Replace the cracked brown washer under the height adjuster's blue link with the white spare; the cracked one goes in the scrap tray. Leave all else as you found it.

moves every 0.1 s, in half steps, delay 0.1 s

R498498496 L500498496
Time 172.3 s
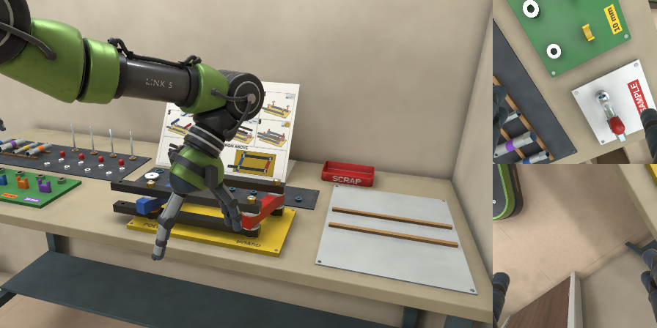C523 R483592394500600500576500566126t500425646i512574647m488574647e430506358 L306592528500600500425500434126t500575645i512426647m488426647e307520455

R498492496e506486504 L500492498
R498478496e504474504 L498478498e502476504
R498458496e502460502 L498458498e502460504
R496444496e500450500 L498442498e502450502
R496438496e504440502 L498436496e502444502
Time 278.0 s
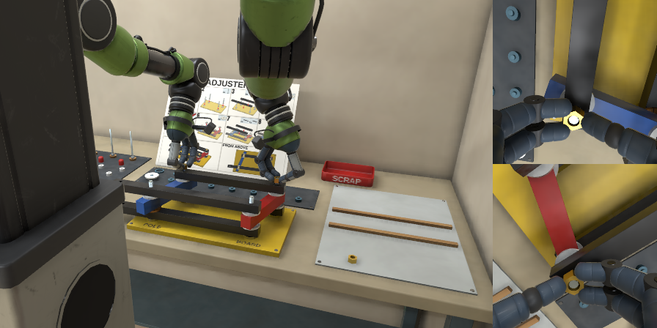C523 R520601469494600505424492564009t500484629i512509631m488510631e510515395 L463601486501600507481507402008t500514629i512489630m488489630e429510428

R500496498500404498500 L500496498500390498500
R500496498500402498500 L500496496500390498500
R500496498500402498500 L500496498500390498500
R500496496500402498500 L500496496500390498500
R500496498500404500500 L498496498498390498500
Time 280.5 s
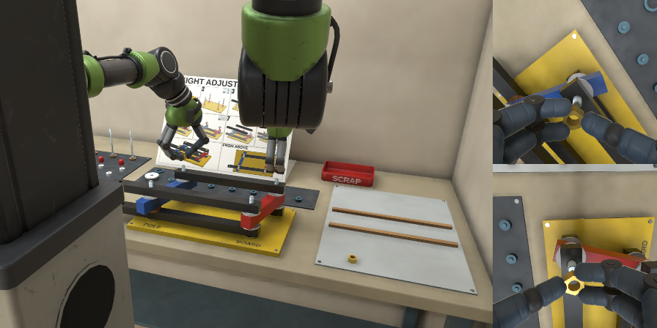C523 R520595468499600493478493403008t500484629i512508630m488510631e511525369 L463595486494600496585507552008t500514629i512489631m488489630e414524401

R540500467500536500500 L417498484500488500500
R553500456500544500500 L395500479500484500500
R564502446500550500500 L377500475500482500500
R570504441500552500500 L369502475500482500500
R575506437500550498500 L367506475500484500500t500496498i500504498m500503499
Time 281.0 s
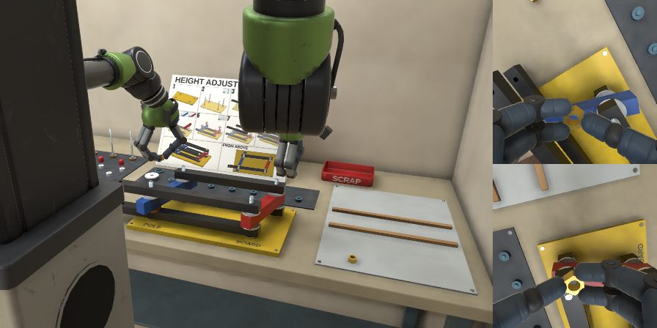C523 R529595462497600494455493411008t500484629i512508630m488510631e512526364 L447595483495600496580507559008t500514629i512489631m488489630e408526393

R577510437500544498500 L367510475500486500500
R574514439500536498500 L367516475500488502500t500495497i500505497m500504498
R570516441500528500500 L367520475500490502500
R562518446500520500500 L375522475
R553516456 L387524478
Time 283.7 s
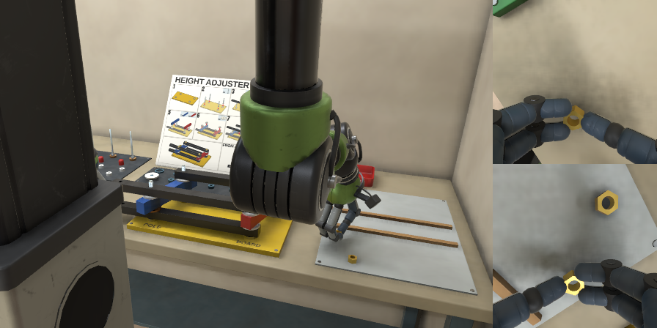C523 R553623442495600495427493432008t500484629i512508630m488509631e512547354 L401624475495600495573507568008t500514629i512489631m488489630e404547382

hold
hold
hold
R498504500 L498502498
R500504500t500503499m500495498 L500504500t500498499i500503498
R500504500t500501499i500499499m500498499 Lt500499500i500501500m500501500
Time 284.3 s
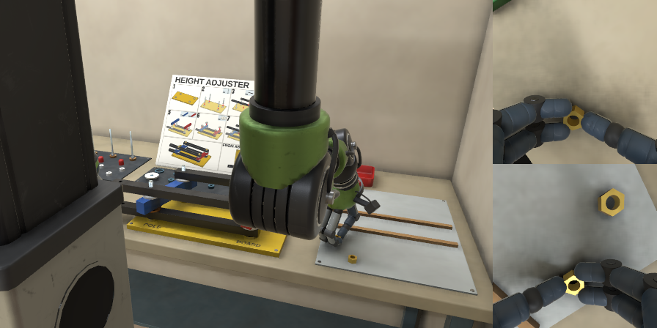C523 R553625442495600495427493432008t500484629i512508631m488509631e512552354 L401626475495600495573507568008t500514629i512489631m488489630e404552382

R500502498t500499500i500501500m500501500 Lt500501500i500499500m500499500
Rt500498500i500502500m500502500 Lt500502500i500498500m500498500
Rt500497500i500504500m500504500 Lt500504500i500497500m500496500
Rt500495500i500505500m500504500 Lt500505501i500496500m500495500
Rt500490501i500514500m500512500 Lt500510501i500490500m500490500
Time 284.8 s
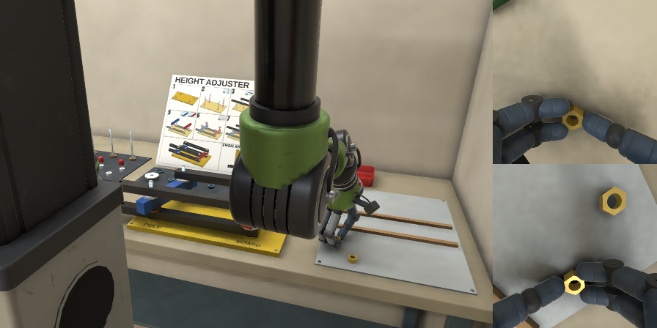C523 R553625442495600495427493432012t500482628i512510631m488512631e512552354 L401626475495600495573507568011t500515629i512487631m488487631e404552382

Rt500489501i500511499m500510499 Lt500510501i500492500m500493500
Rt500490502i500507500m500507500 Lt500510501i500495500
Rt500493502m500502500
R500498498t500495502 L500498498t500505501
R500476498 L500476498
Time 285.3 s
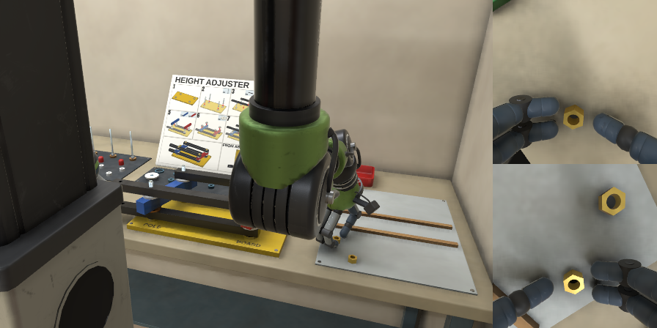C523 R553625442495600495427493432032t500473628i512522631m488522631e512552354 L401626475495600495573507568029t500524629i512478631m488479631e404552382

R500448498 L500446498
R500410500t500502500 L500408500t500497501
R498384498t500507500 L502382504500504500500t500502500i500494500m500493500
R490368497t500508500 L508372523500516498500t500503500i500492500m500492500
R478368500500496502500t500498500i500507500m500507500 L519376543500530498500
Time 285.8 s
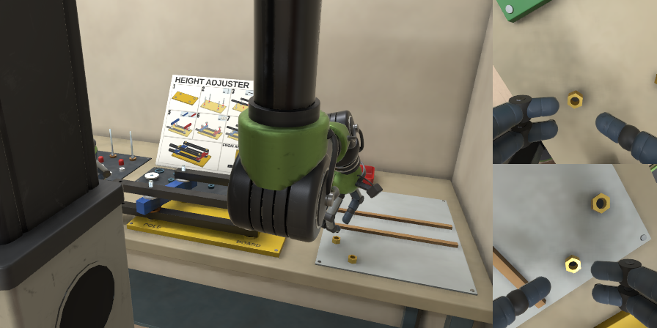C523 R553613443495600495427493432034t500472630i512522631m488522631e511552353 L401614475495600496573507567032t500527630i512477631m488477631e404552380

R449388506500490502500m500508500 L531396570500548498500
R421414512500486502500 L536420585500558498500
R391450516498480502500t500497499 L535444579500554498500
R370476519498478502500 L528460562500544498500
R360494518498476502500 L518476535500526498500
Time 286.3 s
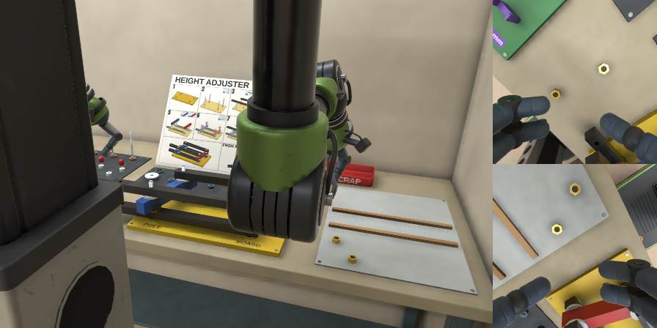C523 R541592444495600495432493427043t500470630i512529631m488529631e511552352 L407594488495600498590506542043t500531630i512470631m488471631e402550397

R356502518500474502500
R354506518500474502500
R354508520500474502500
R354508522500474502500 L500498500
R354508524500474502500
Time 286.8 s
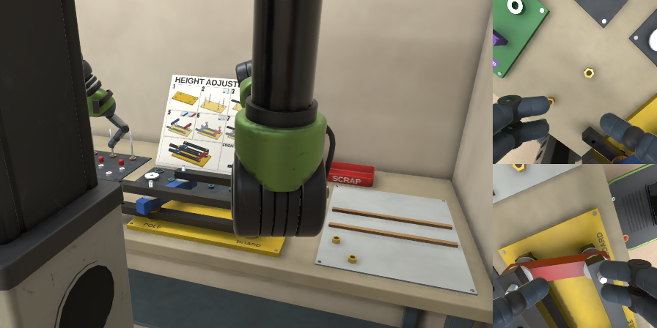C523 R512592449496600493446492416044t500469629i512529631m488530631e510552353 L409591493495600498595505532043t500531630i512470631m488470631e402549403

R354508522498474504500
R354506522498476504500
R362506520500476504500
R372506519500478502500
R395504515500482502500
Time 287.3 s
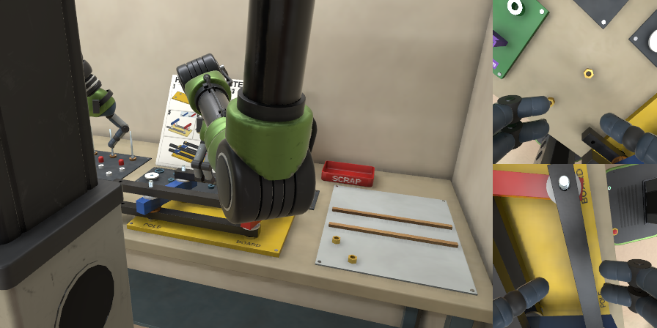C523 R483594453497600491462491408044t500469629i512529631m488530631e506551361 L409592493495600498595505532043t500531630i512470631m488470631e402549404

R421502510500486502500
R454500505
R478500500
hold
hold
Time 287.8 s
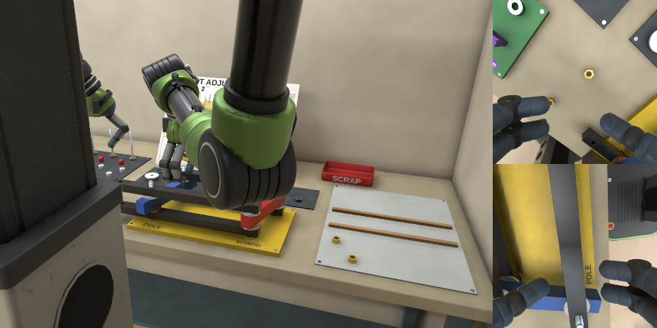C523 R467595456498600491471491405044t500469629i512529631m488530631e501550367 L409592493495600498595505532043t500531630i512470631m488470631e402549404

hold
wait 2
L502498498
R504500496
hold
hold
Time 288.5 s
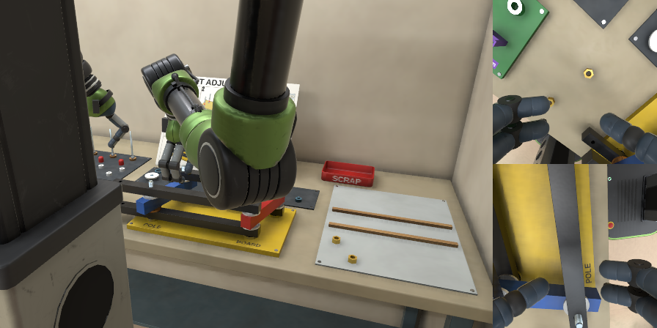C523 R467595456497600491471491405044t500469629i512529631m488530631e501550367 L409592493495600498595505532043t500531630i512470631m488470631e402549404

hold
hold
R498516498
R496534500
R494550500
R494552500
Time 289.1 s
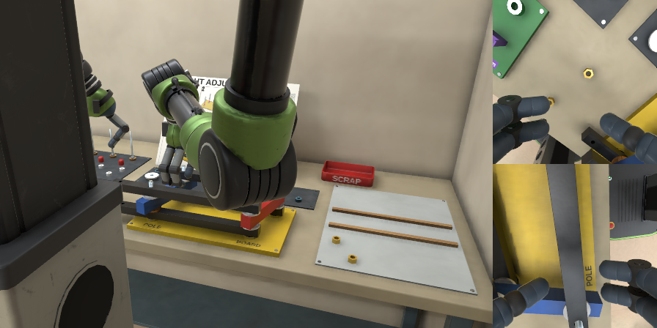C523 R467597456497600491471490405044t500469629i512529631m488530631e501550367 L409592493495600498595505532043t500531630i512470631m488470631e402549404

R496548498
R500538498
R500524498
R502512498
hold
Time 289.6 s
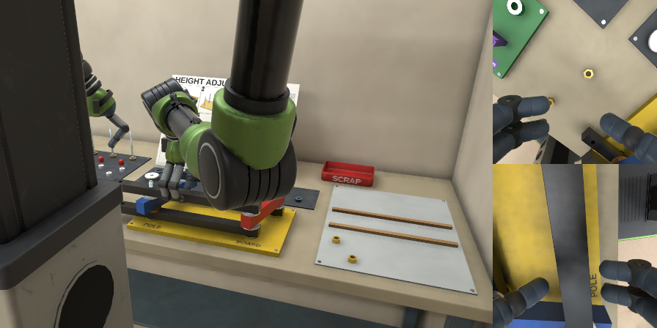C523 R466606456497600491471490405044t500469629i512529631m488530631e501550367 L409592493495600498595505532043t500531630i512470631m488470631e402549404

Rt500504500i500495500m500496500
Rt500505500m500495500
Rt500505500i500494500m500495500
Rt500505500i500495500m500495500
Rt500505500i500495500m500495500
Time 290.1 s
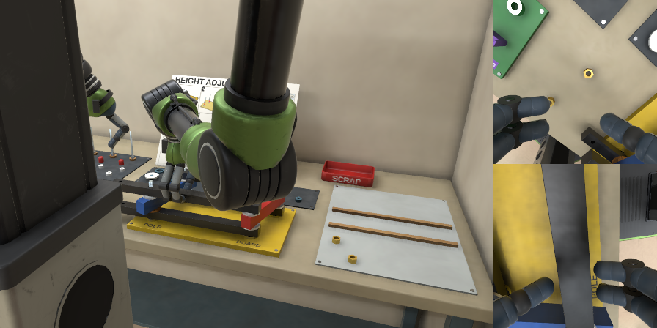C523 R466607456497600491471491405034t500474629i512524631m488525631e501550367 L409592493495600498595505532043t500531630i512470631m488470631e402549404

Rt500505500i500495500m500495500
Rt500505500i500495500m500495500
Rt500505500i500494500m500495500
Rt500505500i500500499m500495500
Rt500502499i500497498m500498499
Rt500507496i500494497m500495497
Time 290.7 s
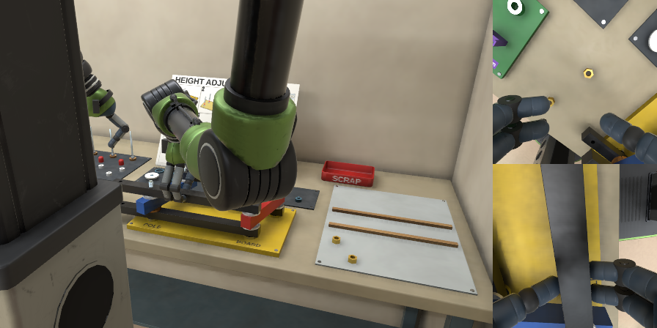C523 R466607456497600491471491405022t500480630i512519631m488519632e501550367 L409592493495600498595505532043t500531630i512470631m488470631e402549404

Rt500511493i500490495m500491495
Rt500511493i500489495m500491495
R500494498t500512493i500489495m500490495 L502498496
R500488498
R500484498
R500480498
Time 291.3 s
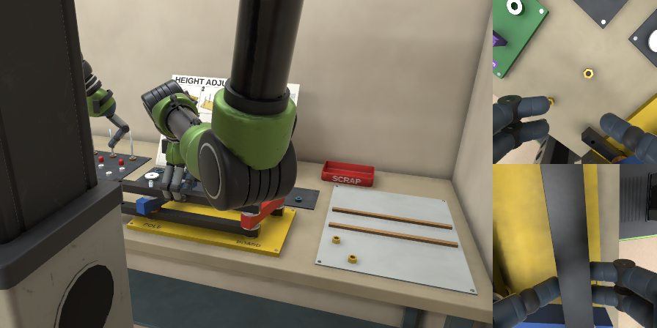C523 R466607456497600491471490405020t500482628i512518631m488518630e501550367 L409592493495600498595505532043t500531630i512470631m488470631e402549403

R500476498
R500472498
R500470498
R500468498
R502468498
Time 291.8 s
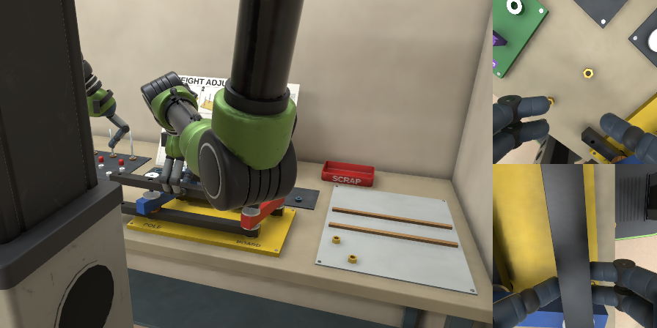C523 R466602456497600491471491405020t500482628i512518631m488518630e501550367 L409592493495600498595505532043t500531630i512470631m488470631e402549403

R502466498
R502466498
R500466498
hold
R500486498
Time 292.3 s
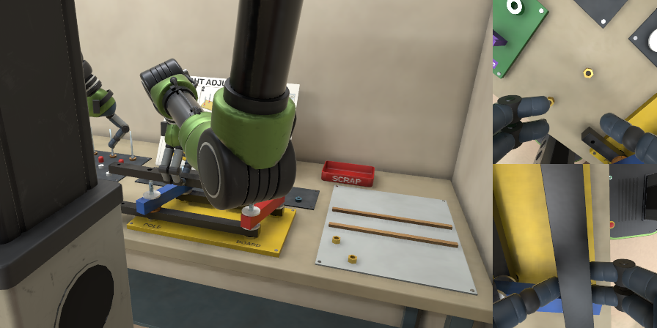C523 R466596456497600491471491405020t500482628i512518631m488518630e501550367 L409592493495600498595505532043t500531630i512470631m488470631e402549403

hold
hold
hold
R526496498500508500500
R554496498500516500500
R588496496500528500500
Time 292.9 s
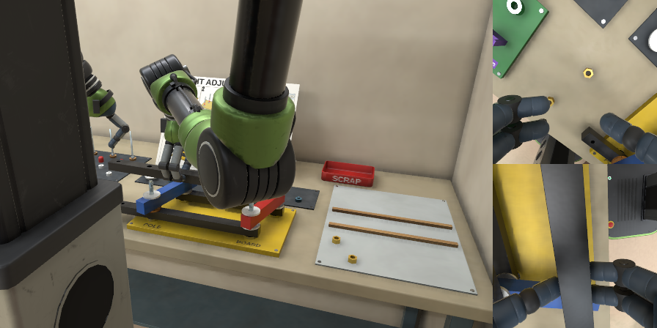C523 R467595456497600491470490405020t500482628i512518631m488518630e501550367 L409592493495600498595505532043t500531630i512470631m488470631e402549403

R613496496500536500500
R629496495500542498500
R639496496500544498500
R641496496500546498500
R643496496500546498500
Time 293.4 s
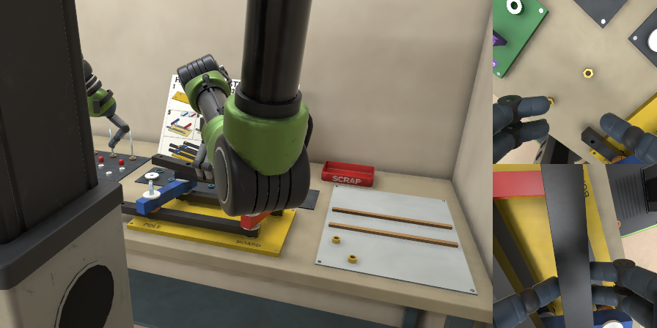C523 R489595456495600492448490415020t500482628i512518631m488518630e506551363 L409592493495600498595505532043t500531630i512470631m488470631e402549403

R643494496500546498500
R643494496498546498500
R643496496498548498500
R642496498500548498500
R643496496500546498500
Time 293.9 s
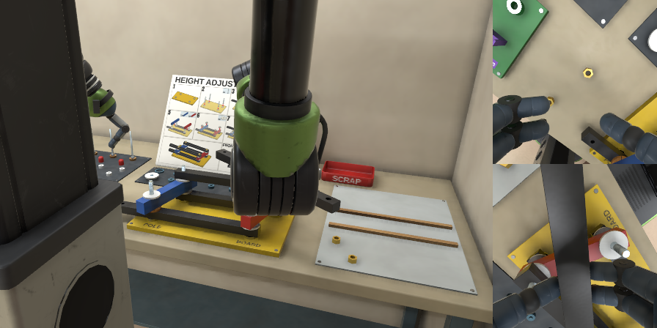C523 R518594456492599493423490437020t500482628i512518631m488518630e510551363 L409592493495600498595505532043t500531630i512470631m488470631e402549403

R642494498500546498500
R643494496498546498500
R643494496500546498500
R642494498500546498500
R642496498500546498500
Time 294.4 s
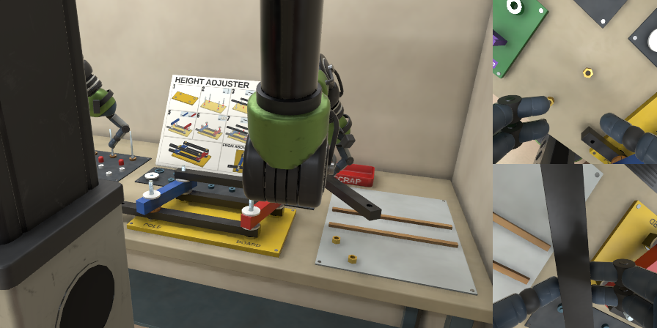C523 R547594456491599496407490466020t500482628i512518631m488518630e515550369 L409592493495600498595505532043t500531630i512470631m488470631e402549403

R643496496498548498500
R643494496498548498500
R643494496500546498500
R640498498500546498500
R637510498500546498500
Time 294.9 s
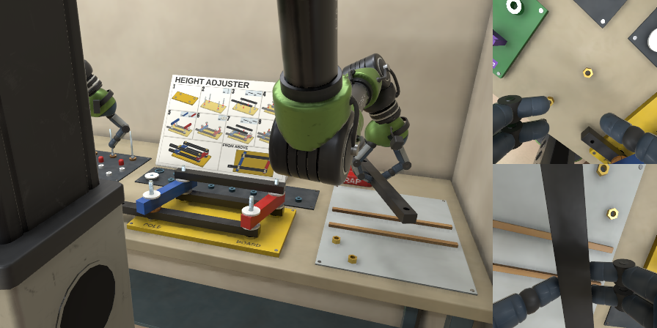C523 R576594456490599498401490498020t500482628i512518631m488518630e525545380 L409592493495600498595505532043t500531630i512470631m488470631e402549403

R629524497500542498500
R607548495500534498500
R579568495500526498500
R544590497
R520600497500508498500
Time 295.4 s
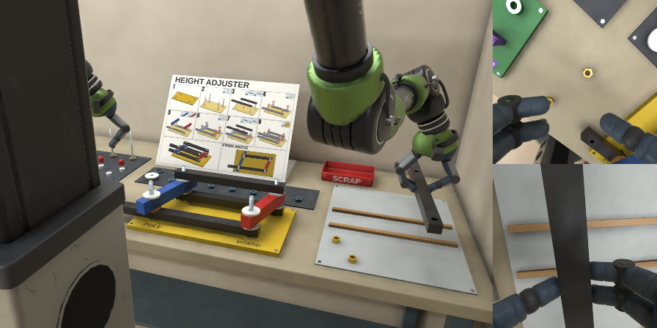C523 R601601456490599501404490526020t500482628i512518631m488518630e539538390 L409591493495600498595505532043t500531630i512470631m488470631e402549403

R504594498
R498576498
R496558500
R496540500
R496524498
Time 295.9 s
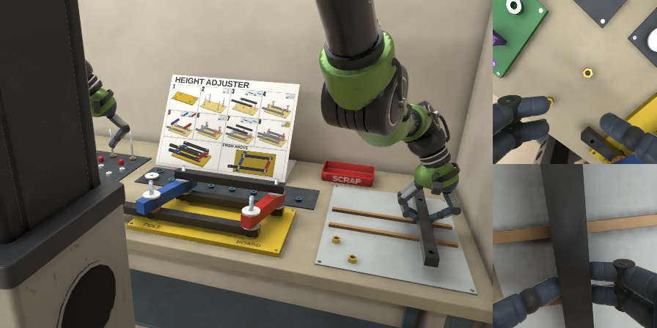C523 R604620456490600501405490529020t500482628i512518631m488518630e544533395 L409591493495600498595505532043t500531630i512470631m488470631e402549403

hold
hold
hold
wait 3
R496496498
R494496498
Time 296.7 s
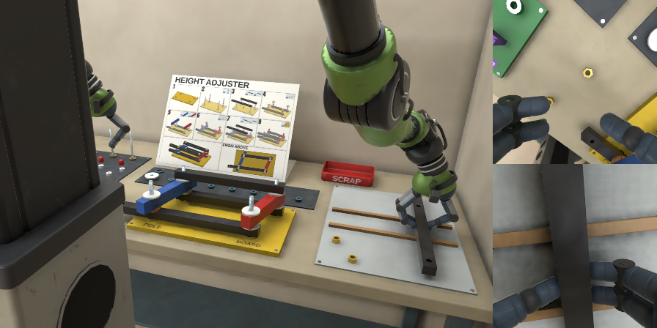C523 R604623456490600501405491529020t500482628i512518631m488518630e545532396 L409591493495600498595505532043t500531630i512470631m488470631e402549403

hold
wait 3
R498498500t500506497i500494498m500495498
Rt500500501i500499500m500499500
Rt500498500i500501500m500501500
Rt500498500i500503500m500503500
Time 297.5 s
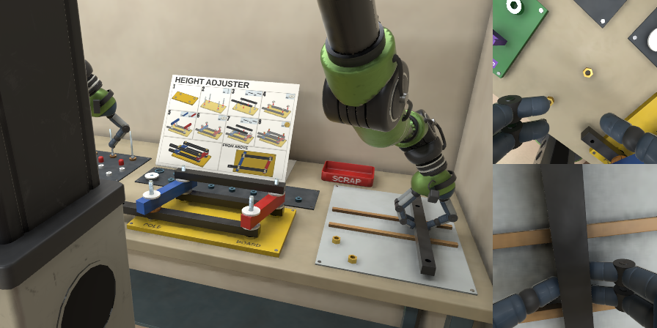C523 R603623456490600501405491529021t500481629i512518631m488518630e544532396 L409591493495600498595505532043t500531630i512470631m488470631e402549403

Rt500497499i500504499m500504499
Rt500492500i500509500m500508500
Rt500492500i500507500
Rt500495500
Rt500498500
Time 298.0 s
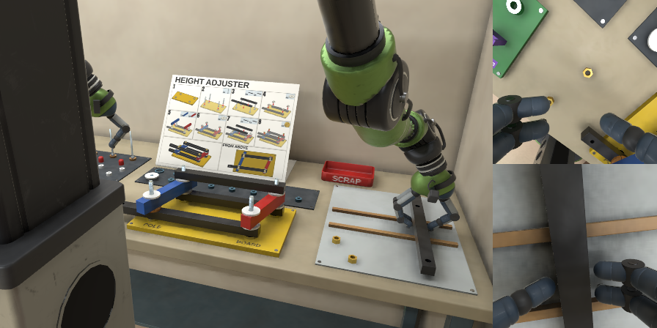C523 R603623456491600501405491529036t500473629i512526631m488525630e544532396 L409592493495600498595505532043t500531630i512470631m488470631e402549403

R500498496
R500484496
R500458498
R498424498
R498392498
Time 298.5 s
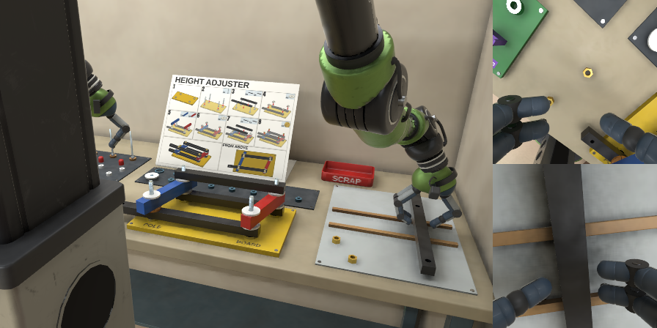C523 R603620456491600501405491529040t500471629i512527631m488527630e544533395 L409592493495600498595505532043t500531630i512470631m488470631e402549403

R490376499500496500500
R478368502500492502500
R453384507500482502500t500498500i500502499m500502500
R423410513500470502500
R394442519500458500500i500502500m500502500
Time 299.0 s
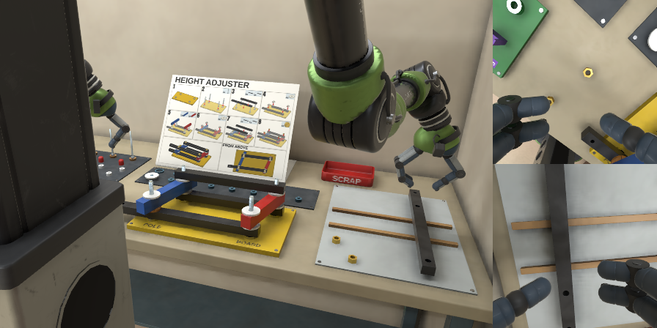C523 R599596457491600501403491523041t500470629i512528630m488528630e538538390 L409591493495600498595505532043t500531630i512470631m488470631e402549403

R372472523500448500500
R360490524500444500500
R354500524500442502500
R352504526500440502500
R354506526500440502500
